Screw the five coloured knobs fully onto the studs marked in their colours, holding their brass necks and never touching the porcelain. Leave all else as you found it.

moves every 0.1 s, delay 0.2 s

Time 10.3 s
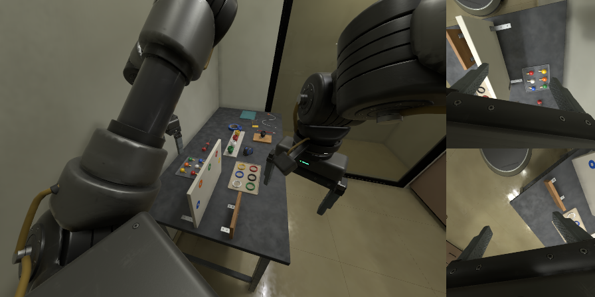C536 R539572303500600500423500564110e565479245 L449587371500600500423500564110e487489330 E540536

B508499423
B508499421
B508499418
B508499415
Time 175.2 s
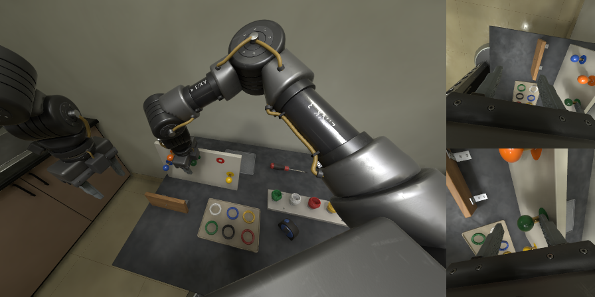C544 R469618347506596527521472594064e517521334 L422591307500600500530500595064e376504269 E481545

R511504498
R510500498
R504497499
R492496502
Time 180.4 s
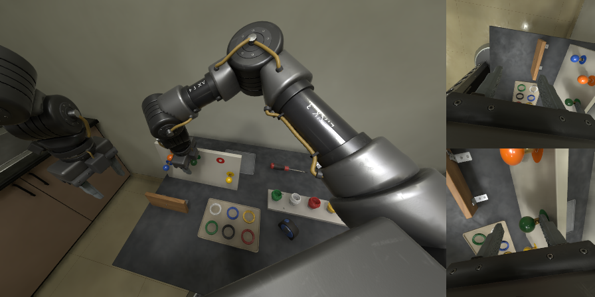C544 R468618347506596527521472594065e516521334 L422591307500600500530500595064e376504269 E481545

R504496499
R493496502
R483498504
R486504503
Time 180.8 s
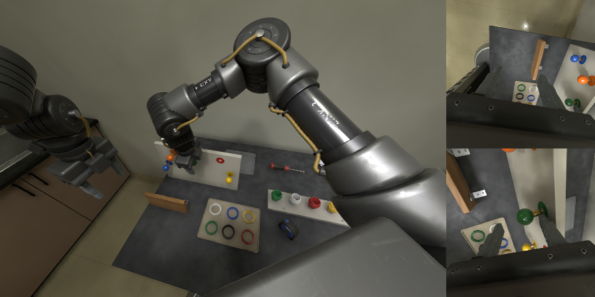C545 R471617347506596526521473594064e519520334 L421591307500600500530500595064e376504269 E481545

R494508500
R504506499
R511505498
R515505497
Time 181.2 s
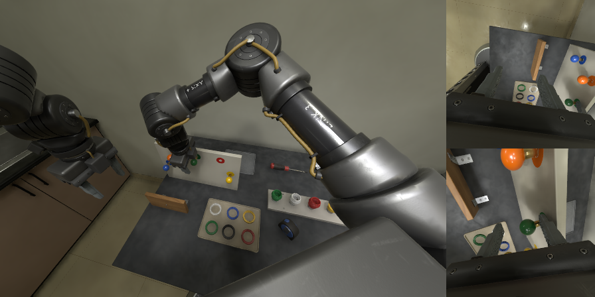C544 R467618348506596526521473594065e516522333 L422591307500600500530500595064e376504269 E481545

R514504497
R510500497
R504496499
R493496501
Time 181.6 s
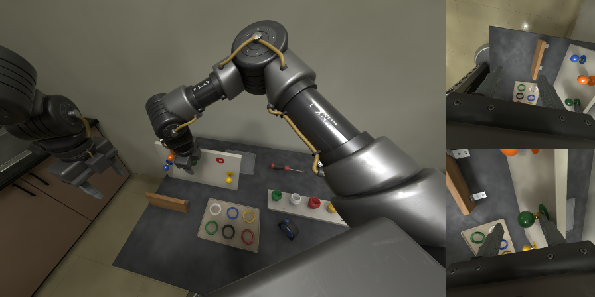C544 R471618347506596527521472594064e518521335 L422591307500600500530500595064e376504269 E481545

R484498503
R486504502
R494508501
R504507500
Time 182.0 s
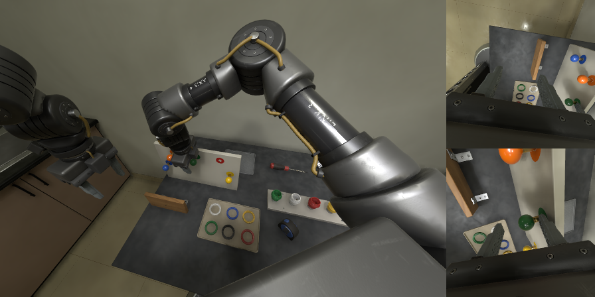C545 R467617347506596526521474594064e517521334 L421591307500600500530500595064e376504269 E481545

R510505498
R515505497
R515504497
R510500498e510495503
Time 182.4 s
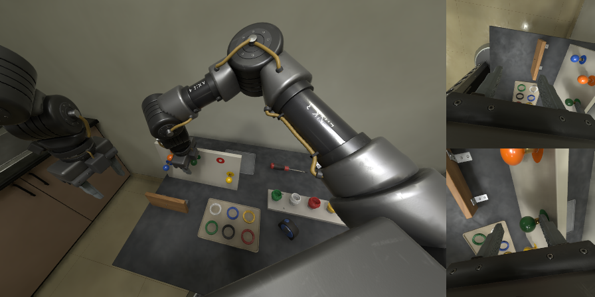C544 R469618347506596527521472594065e517522334 L422591307500600500530500595064e376504269 E481545

R503496500e504494499
R492496502
R483498503
R486504502
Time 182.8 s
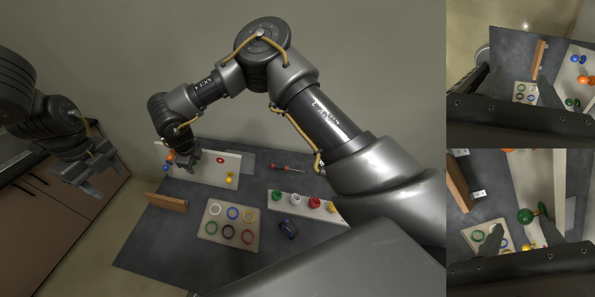C545 R471617347506596526521473594064e519519334 L421590307500600500530500595064e376504268 E481545

R495508501
R504506500
R509505498
R509505498
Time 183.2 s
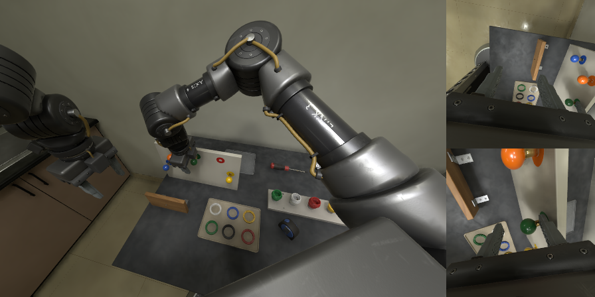C544 R467618348506596526521473594064e516521333 L422590307500600500530500595064e376504269 E481545

R506505499
hold
hold
hold
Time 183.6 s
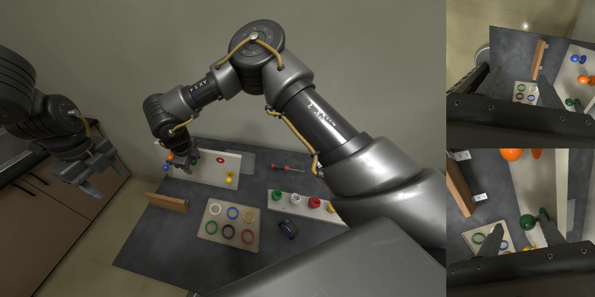C544 R469618347506596527521472594064e517521334 L421590307500600500530500595064e376504269 E481545

R506504499
R510504498
R510500498
R504496499
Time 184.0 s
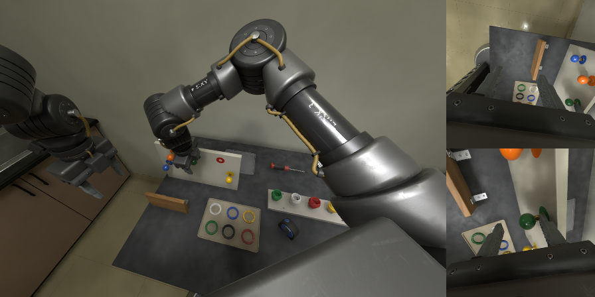C544 R470618347506596527521472594064e518520334 L422590307500600500530500595064e376504269 E481545

R493496502
R484498503
R486504502
R494508501
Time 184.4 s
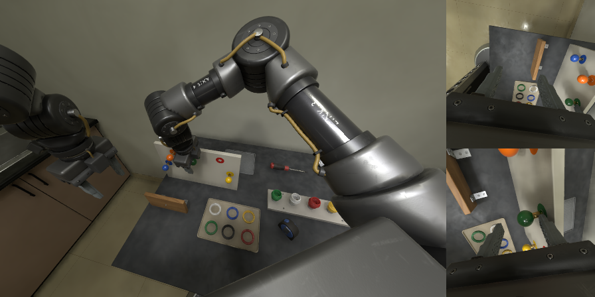C545 R469617347506596526521473594064e518519334 L421590307500600500530500595064e375504268 E481545

R504506500
R510505498
R514505497
R514504497
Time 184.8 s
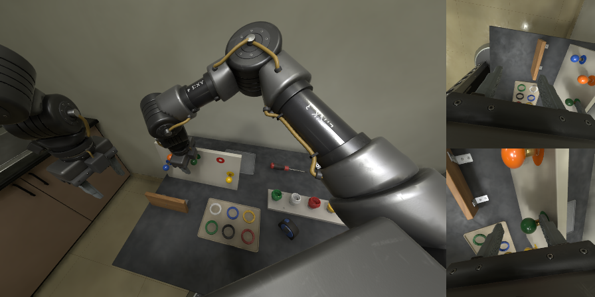C544 R468618348506596527521473594064e516521333 L422590307500600500530500595064e376504269 E481545

R510500498
R504496499
R493496502
R484498504
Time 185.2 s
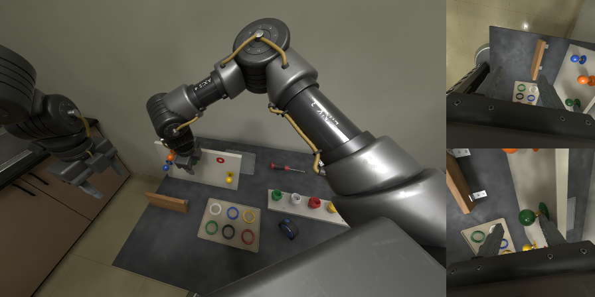C545 R471618346506596527521473594064e519520334 L422590307500600500530500595064e376504269 E481545

R487505503
R496510500
R505509499
R509507498
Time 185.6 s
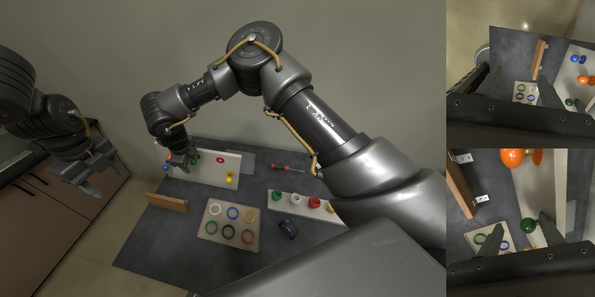C545 R467618348507596526521473594064e516521333 L422590307500600500530500595064e376504269 E481545

R510507498
hold
R506507499497501500500
hold
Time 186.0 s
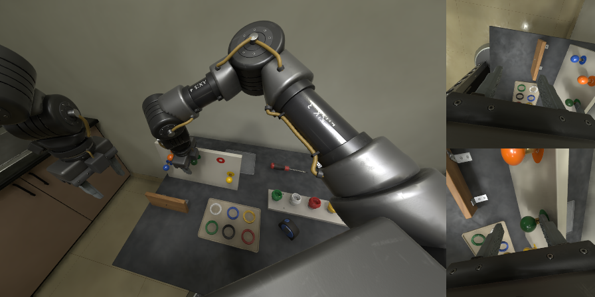C544 R468618347505596528520472594065e517521334 L422591307500600500530500595064e376504269 E481545

R505507499
R507507499
R512507498
R513504497
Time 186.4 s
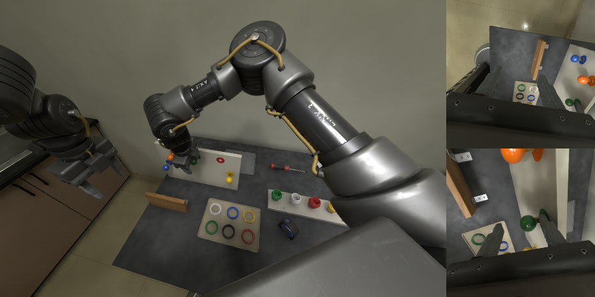C544 R469618347505596528520472594065e518521334 L422590307500600500530500595064e376504269 E481545

R511499498
R502496501
R488496504
R484503503
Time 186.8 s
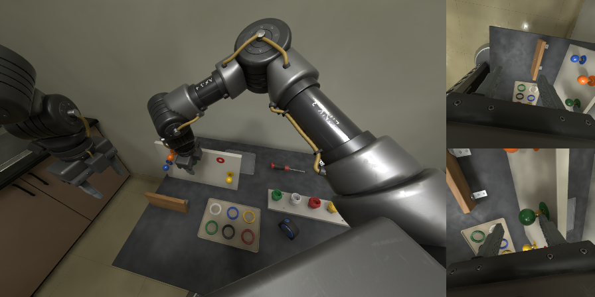C545 R471617346505596527520473594064e520520335 L422590307500600500530500595064e376504269 E481545

R491515500
R502517499e497508502
R510516497
R515515496
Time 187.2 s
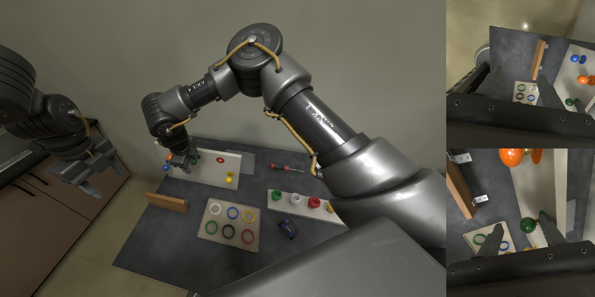C544 R467618348506596527522472594066e516522334 L422590307500600500530500595064e376504269 E481545

R518515495
R518512495
R516508496
R511504498 L504498502
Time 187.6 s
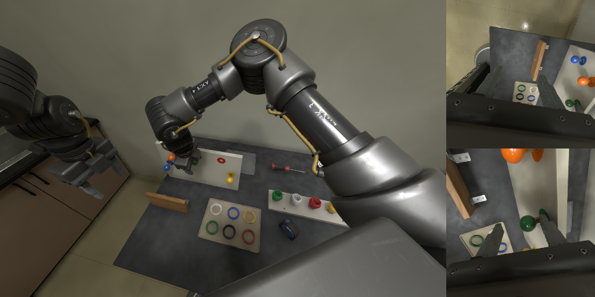C544 R470618347504595530519469593066e519520334 L422591307500600500530500595064e377504269 E481545

R506498500
R497496502
R484495503
R483503501
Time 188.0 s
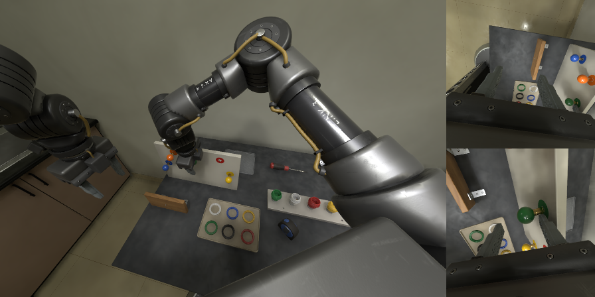C545 R472618347505596527520473594064e519520334 L421590307500600500530500595064e376504268 E481545

R490514500 L498501498
R502517499
R510516498 L501501501
R513515497
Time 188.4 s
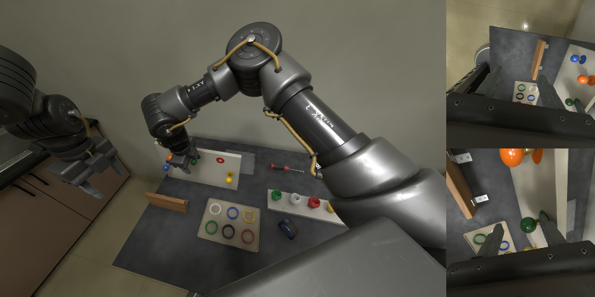C544 R467618348506596527522472594065e516521334 L421591307500600500530500595064e376504270 E481545

R513515497
hold
R512514498 L504499502
L504499503
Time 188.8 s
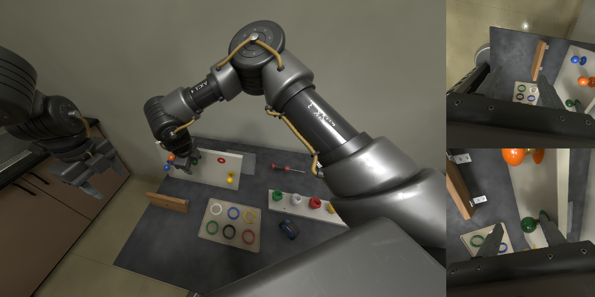C544 R469618348505595530520469593066e518521334 L422591307500600500530500595064e377505269 E481545

R511515498
R513515498
R516514497
R515510497 L502499501
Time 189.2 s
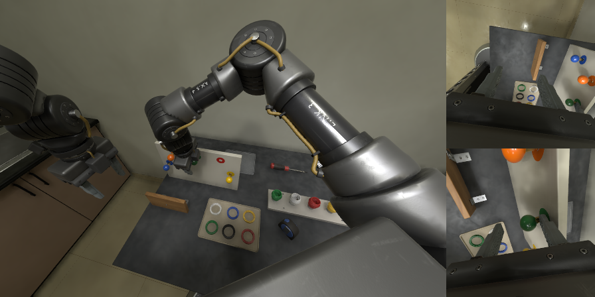C544 R469618348504595530519469593066e518521335 L422591307500600500530500595064e377505270 E481545

R511506498
R507501499
R504496500
hold
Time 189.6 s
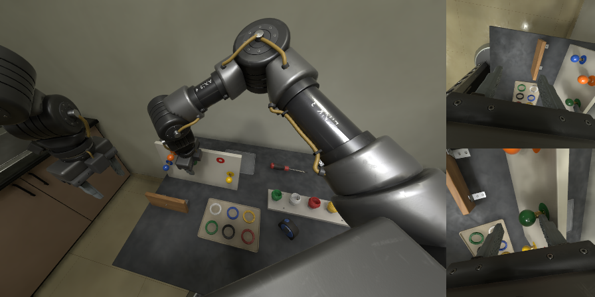C544 R471618347505596529520471594064e519520335 L422591307500600500530500595064e376504269 E481545

R499496499
hold
hold
L500501500
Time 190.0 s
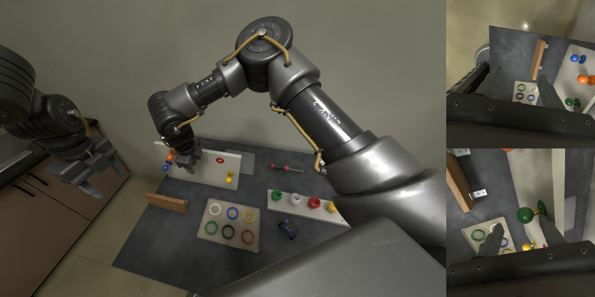C545 R472617346506597526521474594064e520520335 L421590307500600500530500595064e376504268 E481545

hold
R501498500
R500484499501500501500 L500500500
R501469501503502502500
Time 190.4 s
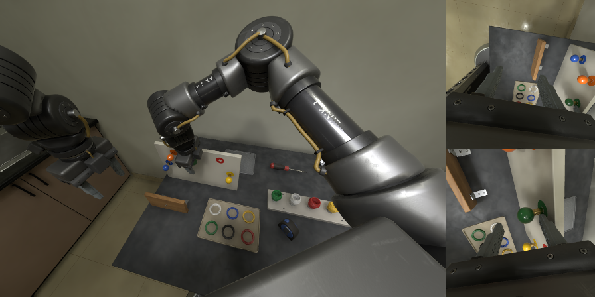C545 R471617346506597525521474594064e520519334 L421591307500600500530500595064e376504268 E481545

R509461517511508508500
R517461536518514515468e536474502
R522466547518521522500e546482507
R523477548513525525500e548494512 L502500501
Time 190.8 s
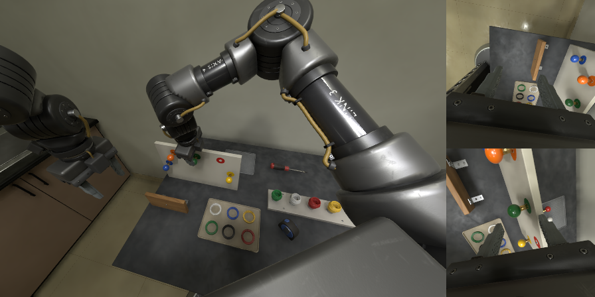C545 R473606349503595532527469591064e525512334 L421591307500600500530500595064e376504269 E481545

R522497546504530524500
R519516542496531521500
R520534537491532517500
R523545532488531513500
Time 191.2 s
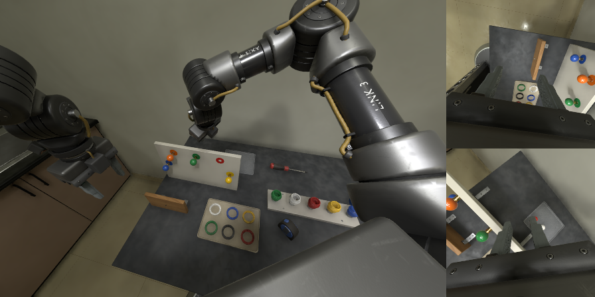C545 R482598370488586550571472565032e543510338 L421591307500600500530500595064e375504269 E481545

R527552525487529508500
R531553519486526505500
R533554512486524503500
R534554507487523502500e510537508
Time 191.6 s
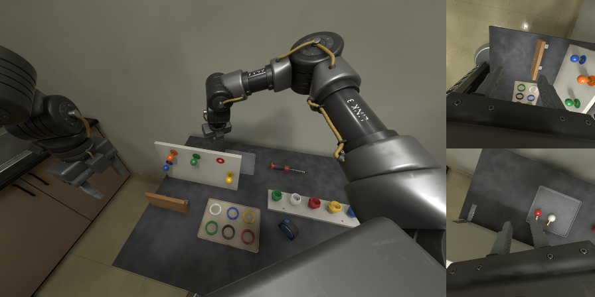C545 R493617382493592539595494531032e552526346 L421591307500600500530500595064e376504269 E481545

R528556503490518501500e505537506
R520557502493512501500e503537504
R510547501497506500500
R504533500
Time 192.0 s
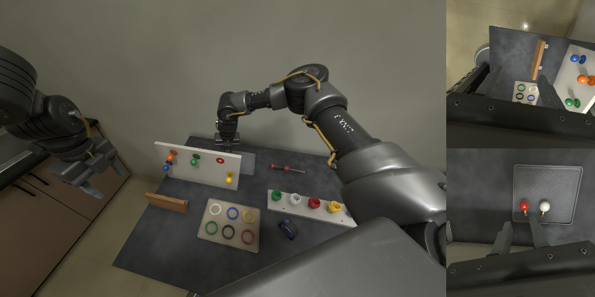C545 R505640385500597523600500502032e555542349 L421591307500600500530500595064e376504269 E481545

R500517499
hold
hold
hold
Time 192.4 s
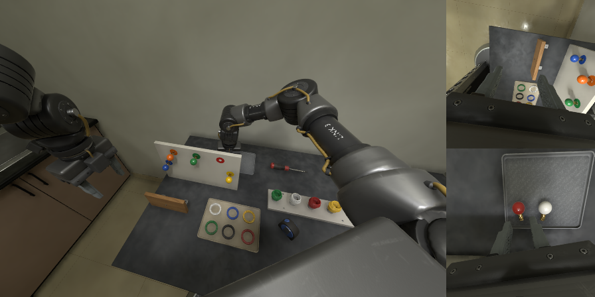C545 R507651385501598522600500499032e554551350 L421590307500600500530500595064e376504268 E481545

hold
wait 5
R500500500500500500496
hold
hold
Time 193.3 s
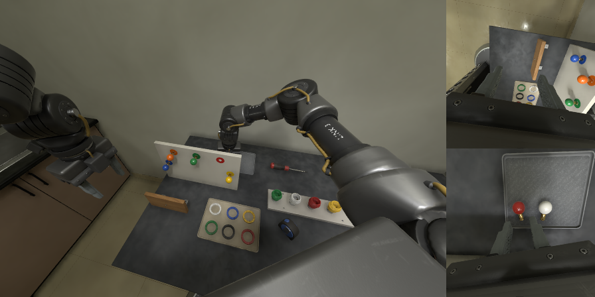C545 R507651385501598522600500499032e554551350 L421590307500600500530500595064e376504268 E481545

hold
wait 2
R500506500
R499514500
R499521499
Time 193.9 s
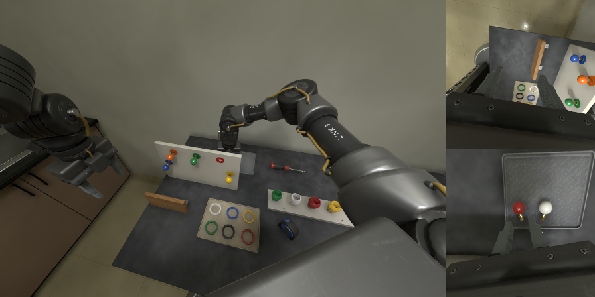C545 R507651385501598522600500499028e554551350 L421590307500600500530500595064e376504268 E481545

R499523500
R499525500
R500524500
R500519499
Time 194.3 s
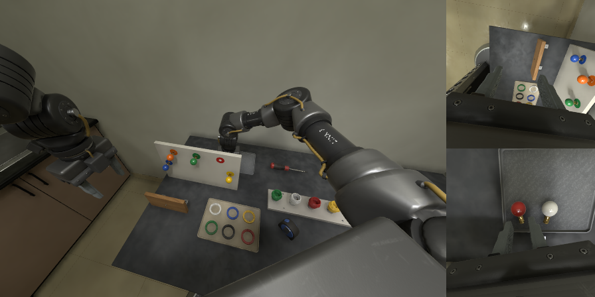C545 R507660385501598522600500499028e553557350 L421590307500600500530500595064e376504268 E481545

R500513499
R500507500
hold
hold
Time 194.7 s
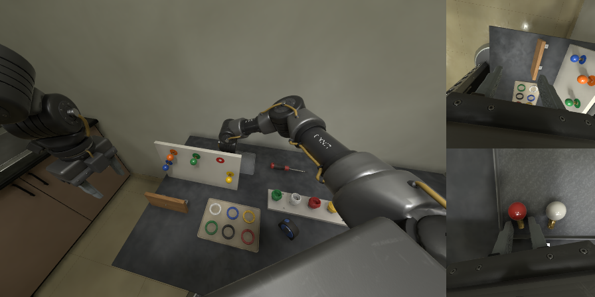C545 R506667385501598522600500499028e551563349 L421590307500600500530500595064e376504268 E481545

hold
hold
R500500499
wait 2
R500500501
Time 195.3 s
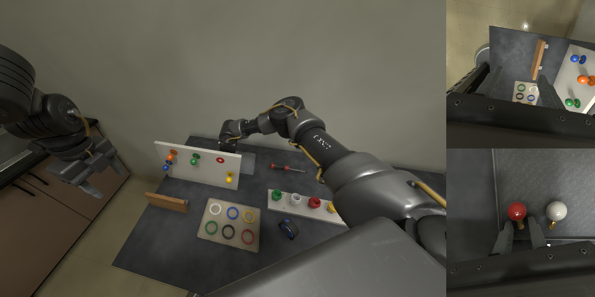C545 R506668385501598522600500499028e551563349 L421590307500600500530500595064e376504268 E481545

hold
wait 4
R500500499
hold
hold
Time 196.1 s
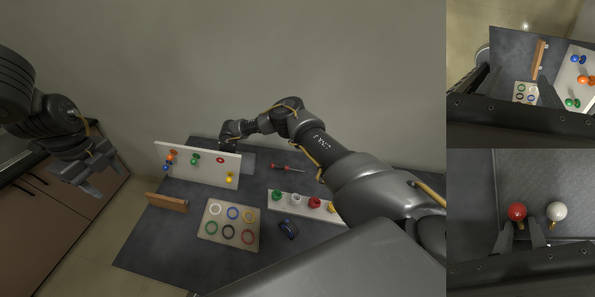C545 R506668385501598522600500499028e551564349 L421590307500600500530500595064e376504268 E481545

R500500501
hold
hold
hold
hold
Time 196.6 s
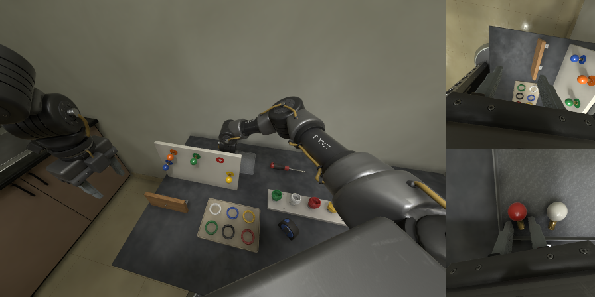C545 R506668385501598522600500499028e551564349 L421590307500600500530500595064e376504268 E481545

hold
hold
R500500500500501500472
hold
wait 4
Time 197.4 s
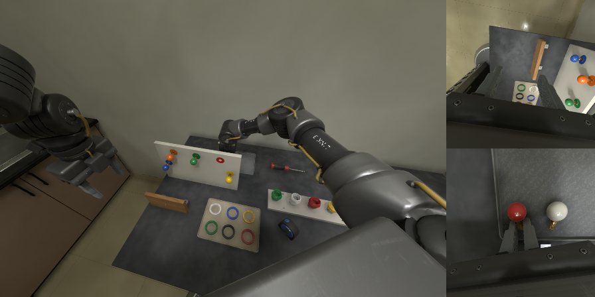C545 R506668385501598522600500498011e551564349 L421590307500600500530500595064e376504268 E481545

hold
hold
R500500500500500500517
hold
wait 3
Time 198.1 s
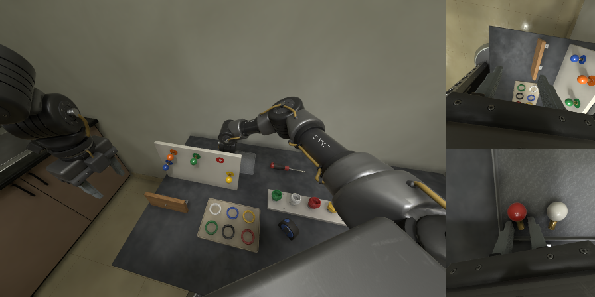C545 R506668385501598522600500498028e551564349 L421590307500600500530500595064e376504268 E481545

hold
R500499499
hold
R499499499
hold
R500499500
R501500501
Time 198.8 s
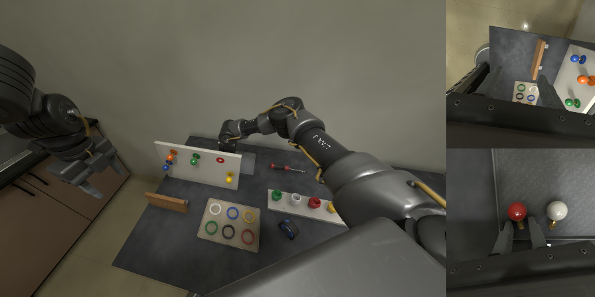C545 R506668385501598522600500498028e551564349 L421590307500600500530500595064e376504268 E481545

R501500501
hold
hold
hold
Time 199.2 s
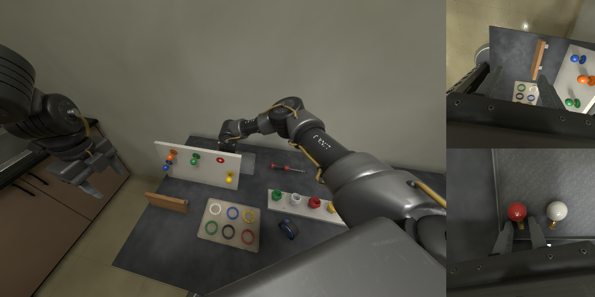C545 R506668385501598522600500498028e551564349 L421590307500600500530500595064e376504268 E481545

hold
hold
R500500500500500500472
hold
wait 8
